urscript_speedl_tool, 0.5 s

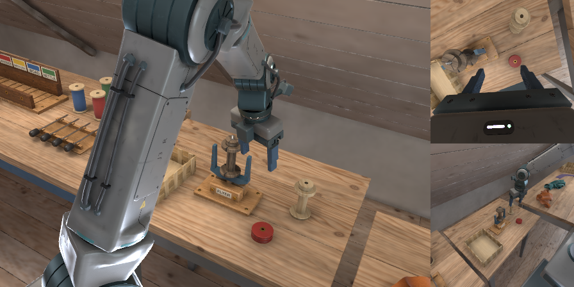R 118 513 728, 15 98 14, 67 0 -74, 74. Camera 720, 2 55 83, 100 -4 0

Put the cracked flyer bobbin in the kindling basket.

speedl(in_tool([0.046, -0.157, -0.028, -0.04, 0.63, 0.05]), a=5)
rq_move(83)
